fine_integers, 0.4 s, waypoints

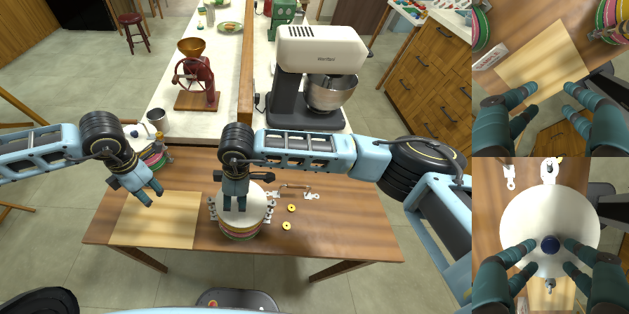R 377 23 168, -1 1 -100, -100 -2 1, 36, tips 18 -26 131, 19 26 131, -19 26 131, -19 -26 131. L 360 258 199, 0 0 -100, -55 -83 0, 33, tips 19 25 131, 19 -25 131, -19 -25 131, -19 24 131. Base. Head 4 53. Camera 128 7 684, 60 4 -80, 6 -100 0
37689,2342,16796,22375,-22021,-241,3568,1849,-2623,13102,1857,2565,13119,-1857,2565,13077,-1857,-2581,13089,36030,25765,19944,-30078,9062,-35,3331,1857,2489,13101,1857,-2462,13116,-1857,-2474,13108,-1857,2450,13098,0,0,0,647,9192

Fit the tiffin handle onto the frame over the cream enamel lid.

39068,-385,20775,22375,-22025,-240,3581,1850,-2617,13106,1857,2554,13125,-1857,2604,13065,-1857,-2554,13093,36020,25780,19945,-30074,9061,-35,3378,1857,2510,13105,1857,-2499,13123,-1857,-2547,13090,-1857,2486,13105,0,-3,0,635,9176
